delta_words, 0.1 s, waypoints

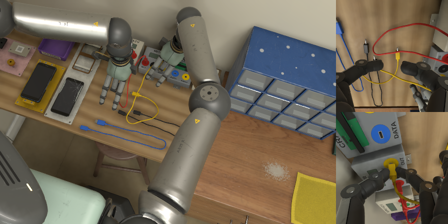R 74 1056 614, -25 97 7, -48 -6 -88, 4, tips 0 -11 142, 23 78 145, 0 11 147, -23 78 145. L -70 1017 518, -1 100 -1, 41 1 91, 24, tips 0 22 129, 23 -102 129, 0 -20 130, -23 -102 130. Base. Camera 1126, 8 92 37, 100 -9 0

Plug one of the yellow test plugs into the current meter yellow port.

R right 1 down 10 tipnear 1 tipleft 1 close 4t500525485i500501500m500456468r500500500 L away 1 tipaway 0 close 1t500501500i500501501m500499500r500500500 B500500500
